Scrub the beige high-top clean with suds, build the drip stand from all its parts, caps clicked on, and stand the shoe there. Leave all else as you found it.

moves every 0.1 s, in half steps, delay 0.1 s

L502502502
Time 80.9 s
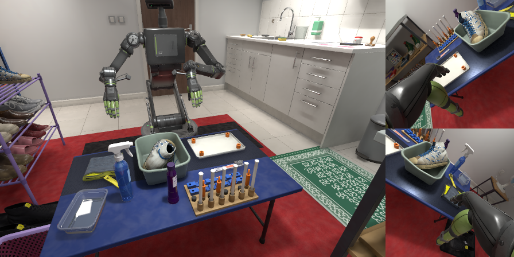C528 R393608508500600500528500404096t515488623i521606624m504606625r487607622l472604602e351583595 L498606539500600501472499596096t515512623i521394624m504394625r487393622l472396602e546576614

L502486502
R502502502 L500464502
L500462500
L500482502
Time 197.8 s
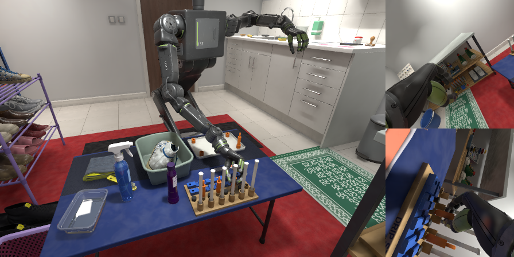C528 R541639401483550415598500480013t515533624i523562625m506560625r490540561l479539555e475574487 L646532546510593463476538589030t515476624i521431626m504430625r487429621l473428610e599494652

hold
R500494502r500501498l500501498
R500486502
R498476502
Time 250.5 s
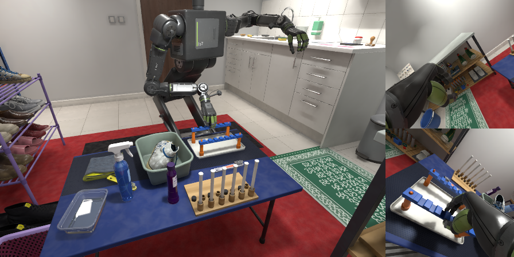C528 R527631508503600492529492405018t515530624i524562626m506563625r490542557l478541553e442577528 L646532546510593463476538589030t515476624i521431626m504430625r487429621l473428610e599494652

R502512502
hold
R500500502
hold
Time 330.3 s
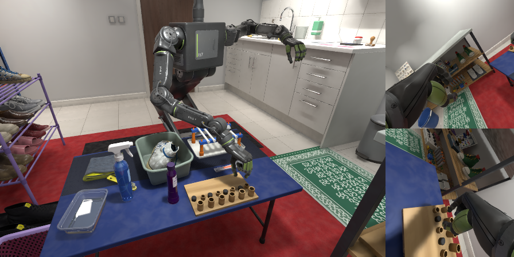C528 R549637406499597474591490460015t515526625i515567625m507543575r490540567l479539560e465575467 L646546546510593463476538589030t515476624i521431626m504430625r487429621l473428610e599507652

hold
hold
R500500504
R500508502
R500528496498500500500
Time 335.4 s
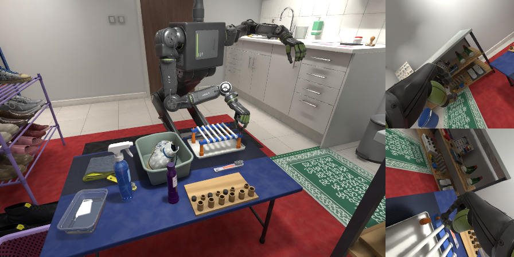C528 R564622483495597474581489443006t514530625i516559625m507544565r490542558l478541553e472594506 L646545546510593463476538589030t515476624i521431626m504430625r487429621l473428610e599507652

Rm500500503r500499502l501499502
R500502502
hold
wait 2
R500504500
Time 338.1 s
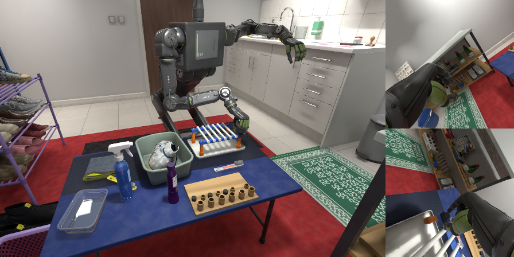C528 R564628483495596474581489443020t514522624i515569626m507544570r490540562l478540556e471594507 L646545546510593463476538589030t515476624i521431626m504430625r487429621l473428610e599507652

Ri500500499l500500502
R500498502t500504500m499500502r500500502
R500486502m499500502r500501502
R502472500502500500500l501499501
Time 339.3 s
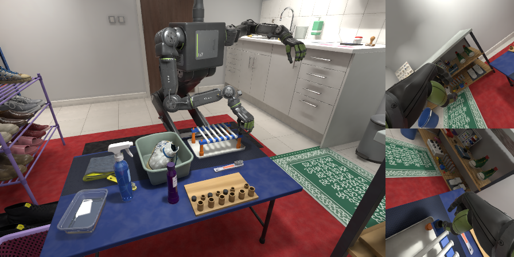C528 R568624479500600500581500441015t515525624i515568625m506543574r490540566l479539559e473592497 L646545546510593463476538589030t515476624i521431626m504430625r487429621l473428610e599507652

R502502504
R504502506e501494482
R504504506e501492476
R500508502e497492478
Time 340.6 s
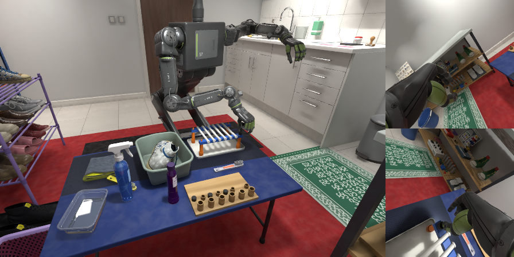C528 R569625480500600501581500441016t514524624i515568625m506543574r490540566l479539559e474590494 L646545546510593463476538589030t515476624i521431626m504430625r487429621l473428610e599507652

R494504502498500500500t503501501
R496484502
R496466500t502502500
R491466484496498498500t500501499
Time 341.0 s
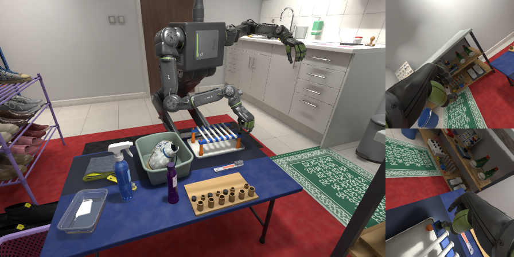C528 R569621479500600500581500441015t517525625i515568625m506543574r490540566l479539559e474590493 L646546546510593463476538589030t515476624i521431626m504430625r487429621l473428610e599507652

R482480465496496500500t499500499
R471502437494496500500
R462518418490494500500t499499500
R457526410490494500500
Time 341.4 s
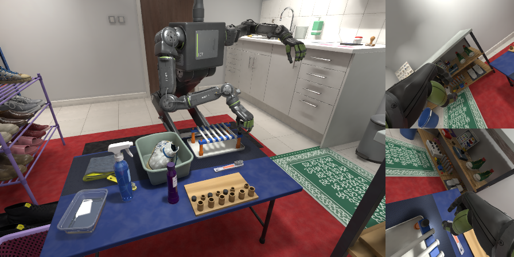C528 R564620469500600497582498443015t516525624i515568625m506543574r490540566l479539559e470589489 L646545546510593463476538589030t515476624i521431626m504430625r487429621l473428610e599507652

R457524406490494500500
R457526406490492502500e456470452
R457526406488492503500e458468454
R455526406488494501500
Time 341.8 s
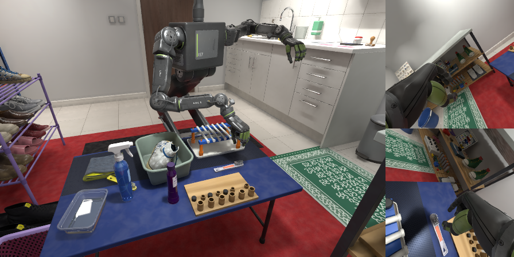C528 R553626445499599488586495449016t516525624i515568625m506543574r490540566l479539559e458582478 L646545546510593463476538589030t515476624i521431626m504430625r487429621l473428610e599507652

R455526408490494500500
R457526408490492500500
R457526406490492500500
R455526408490494500500
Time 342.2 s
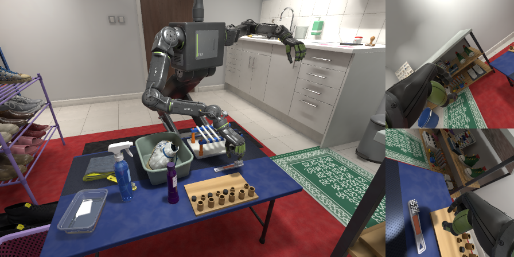C528 R545631427499598482588492453016t516525624i515568625m506543574r490540566l479539559e453578473 L646545546510593463476538589030t515476624i521431626m504430625r487429621l473428610e599507652

R455524408488494501500
R455526408488492501500
R460524414490494500500
R475514447494496500500
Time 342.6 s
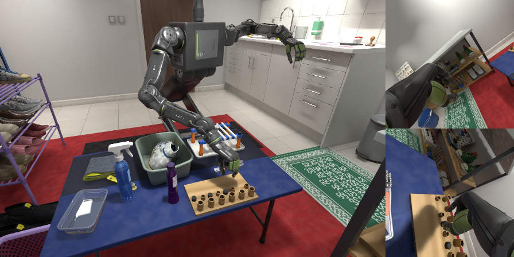C528 R534637403500596473591489459016t516525624i515568625m506543574r490540566l479539559e451570465 L646545546510593463476538589030t515476624i521431626m504430625r487429621l473428610e599507652

R491504484
hold
hold
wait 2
R502500506
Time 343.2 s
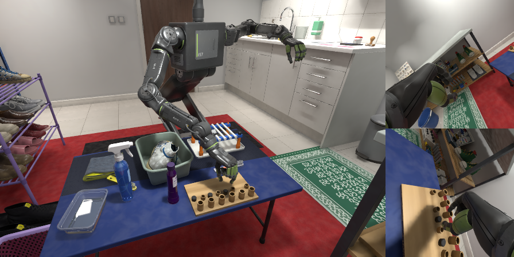C528 R533637401500596472591489460016t516525624i515568625m506543574r490540566l479539559e451569464 L646545546510593463476538589030t515476624i521431626m504430625r487429621l473428610e599507652

hold
R500500506
hold
hold
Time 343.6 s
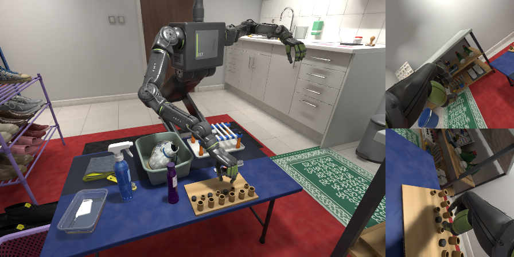C528 R533638401500596472591489460016t516525624i515568625m506543574r490540566l479539559e451570464 L646545546510593463476538589030t515476624i521431626m504430625r487429621l473428610e599507652

hold
R500520498t500503500i500498500
R500540492t500510498i501491498m500500498r500500498l500500498
R500544492t500504499i501496499m500501500r500500499l501500500
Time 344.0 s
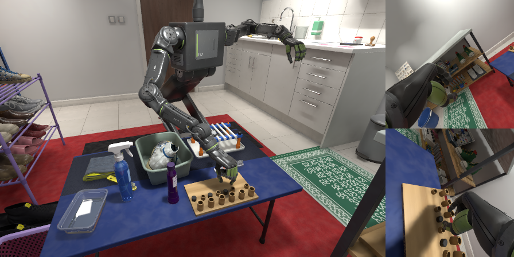C528 R533641401500596472591489460013t516527624i515567625m506543574r490540566l479539559e452570464 L646545546510593463476538589030t515476624i521431626m504430625r487429621l473428610e599507652

R500534492t499497501i499502501r500500501l500500501
R500526496r500500501l500500501
R500520498t500496501i499503501m500500501
R500516500
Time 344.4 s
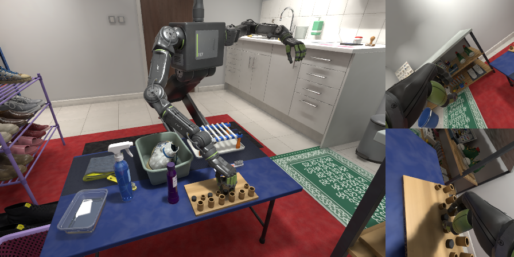C528 R533648399500596472591489460014t515526625i515567626m506544574r490540566l479539560e458571464 L646545546510593463476538589030t515476624i521431626m504430625r487429621l473428610e599507652

R500510500
hold
hold
hold
Rt500506500i500494500
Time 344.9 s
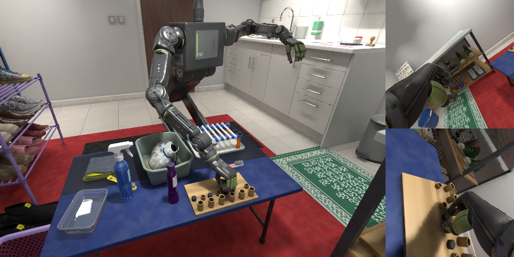C528 R533649398500596472591488460015t515526624i515568626m506544574r490540566l479539559e460571463 L646545546510593463476538589030t515476624i521431626m504430625r487429621l473428610e599507652

hold
Rt500506500i500494500
Rt501505500i501495500
Rt501501500i500498500
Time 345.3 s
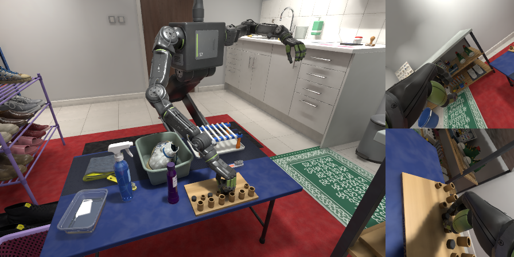C528 R533649398500596472591489460008t514530625i515562626m506544574r490540566l479539559e460571463 L646545546510593463476538589030t515476624i521431626m504430625r487429621l473428610e599507652

Rt501505498i501494498m500500499r500500499l500500499
Rt501508498i501492497m500500497r500500497l500500497
Rt502508498l501500497
Ri501493498m500500497r500500497
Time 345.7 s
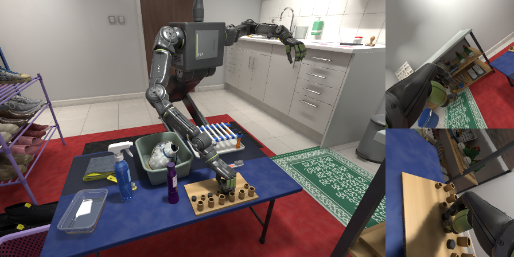C528 R533649397500596472591489460007t514530624i516560625m506544572r490540564l478539558e460571463 L646545546510593463476538589030t515476624i521431626m504430625r487429621l473428610e599507652

Rm500500497r500500497l501501498
Rm500500497l500500498
Rt502508498m500500497r500500497l500500498
Rm500500497l500500498
R500500506
R500492506m500500497r500501498l500501499
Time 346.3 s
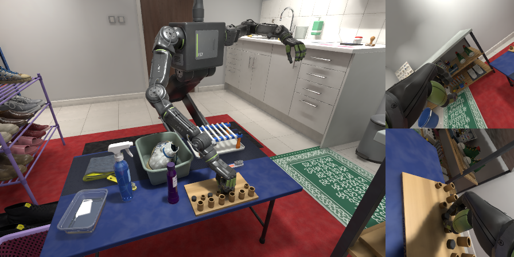C528 R533649397500596472591489460006t514530624i516560625m506544567r490540560l479540554e460571463 L646545546510593463476538589030t515476624i521431626m504430625r487429621l473428610e599507652

R500482506
R498476506t501506499i500496499m500500499r500501499
R497468512m500500501r500501500
R493458524500496500500m500500502r500501501l500500501
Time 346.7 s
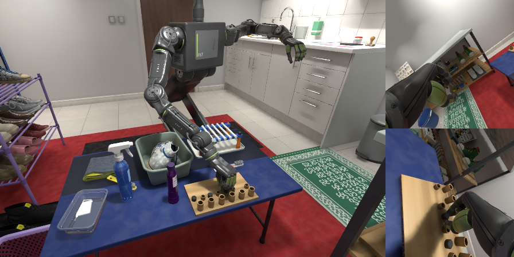C528 R533646398500596472591489460007t515530624i516560625m506544565r490541558l478541553e458570463 L646545546510593463476538589030t515476624i521431626m504430625r487429621l473428610e599507652

R486456549500488500500t501505499r500500502
R476462579500480500500i501495499m500500502l501500501
R467468604500474502500
R465468612500470500500t500506498i501494498
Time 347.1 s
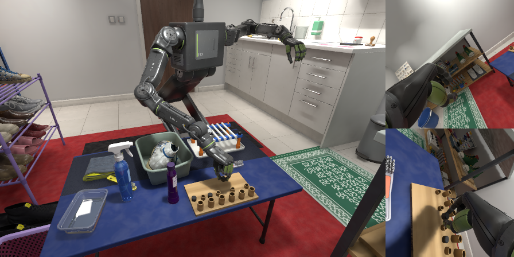C528 R530637408502596472594488468007t515531624i515561626m507544567r490541560l478541554e445568465 L646545546510593463476538589030t515476624i521431626m504430625r487429621l473428610e599507652

R463468612502470500500i501493498
R464468614502470500500t500507498m500500499r500501499
R466468614502470502500t500508498i501493498m500500498r499501498l500500499
R466468614502470502500
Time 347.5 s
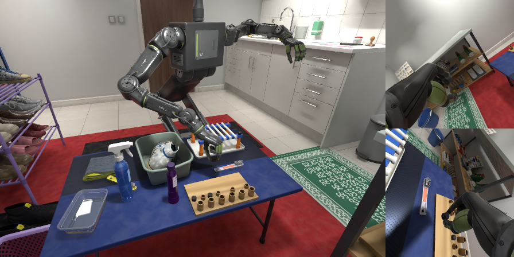C528 R521629434509596473599489492006t515531624i516560626m507544567r490542560l479541554e424558469 L646545546510593463476538589030t515476624i521431626m504430625r487429621l473428610e599507652

R465468610502472500500m500500498
R467470606502472500500r500501499l500500499
R471474594500476500500
R476480577500480500500
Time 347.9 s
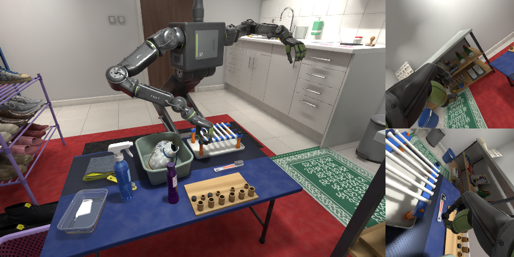C528 R515622454513596476599489510006t514531624i516560626m507544565r490542558l478541553e416550471 L646545546510593463476538589030t515476624i521431626m504430625r487429621l473428610e599507652

R485494555502486500500
R491514530502492502500t501505499i500495498
R497520516i500495499m500500501r500499501l501500501
Rm500500502
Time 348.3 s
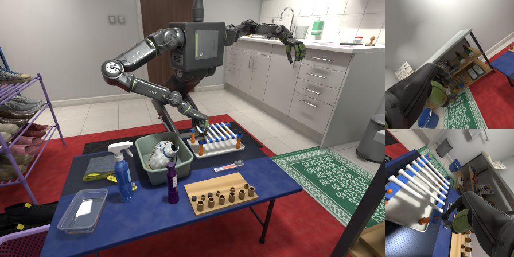C528 R511622466515596478597489521006t514531624i516560625m507544565r490543558l478541552e412547472 L646545546510593463476538589030t515476624i521431626m504430625r487429621l473428610e599507652

Rt501505499r500499502l501500502
Rm500500502
hold
hold
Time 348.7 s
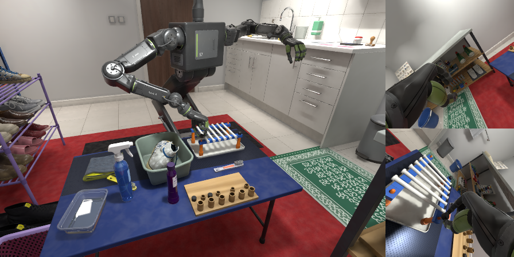C528 R511622467515596478597489521007t515531624i515561626m507544567r490542560l479541554e412547472 L646545546510593463476538589030t515476624i521431626m504430625r487429621l473428610e599507652

R500502502
hold
R500502502
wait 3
R498506504498500498500
R496510504
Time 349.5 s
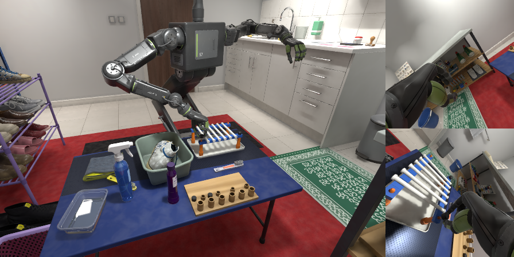C528 R511623467515596478597489521007t515531624i515560626m507544568r490541560l479541554e412547472 L646545546510593463476538589030t515476624i521431626m504430625r487429621l473428610e599507652

R496512506498500498500
R498512504
R500512504498500500500
R502510502
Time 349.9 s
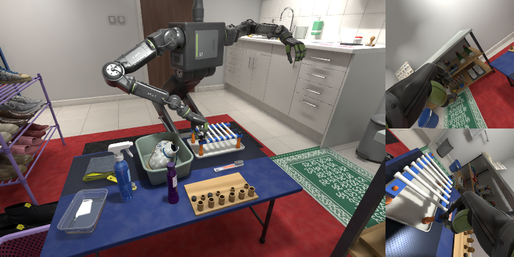C528 R510625467516596477597488521007t515531624i515560626m507544568r490541560l479541554e412548474 L646545546510593463476538589030t515476624i521431626m504430625r487429621l473428610e599507652

R502510502
R500512502
R498514504
R498510504
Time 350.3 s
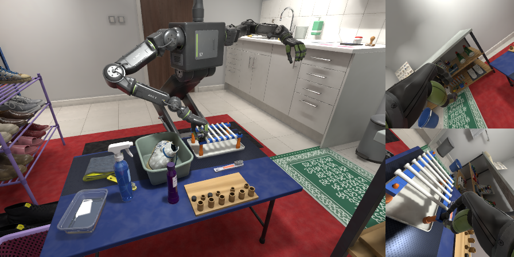C528 R510628467516596476597488521007t515531624i515560626m507544568r490541560l479541554e412550474 L646545546510593463476538589030t515476624i521431626m504430625r487429621l473428610e599507652

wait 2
Rt500502500i501497499
Rt500499500i500499500
Rt500498500i500502500
Rt500496500i499504500
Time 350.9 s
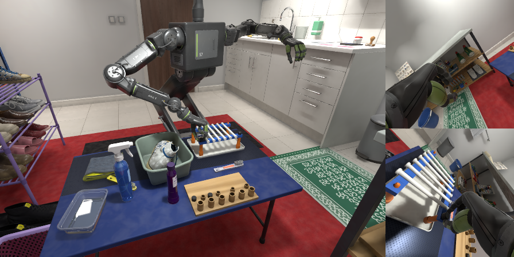C528 R510628467516596476597489521008t514529624i515561626m507544568r490541560l479541554e412550474 L646545546510593463476538589030t515476624i521431626m504430625r487429621l473428610e599507652

Rt500494500i499509499m500500502r500500501l500499501
R502502504t500497500r500499503l500500502
Ri500504500m500500502r500498503l500500503
Rm499500502r500499503
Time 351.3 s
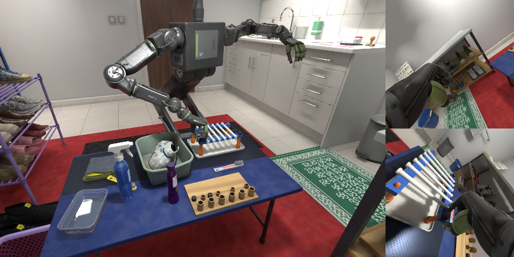C528 R511628467516596477597489521017t514525624i515569625m507544570r490541562l479540556e413550474 L646545546510593463476538589030t515476624i521431626m504430625r487429621l473428610e599507652

R500492502i500499500m499500502r500500502l500500502
R500480502t501500500m500500502r500500502
R504476502502500502500m500500502r500500502l500499501
R510482502510500507500i500499500m500500502
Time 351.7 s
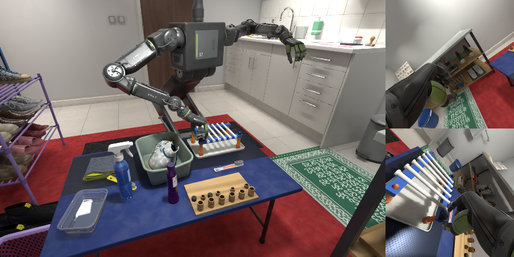C528 R511625467516596477597489521016t515525624i515569625m506544572r490540565l478540558e412548473 L646545546510593463476538589030t515476624i521431626m504430625r487429621l473428610e599507652

R516492501517500511500m500500502
R520498499521500513500l501500501
R522502501523500515500
R522502501523500517500
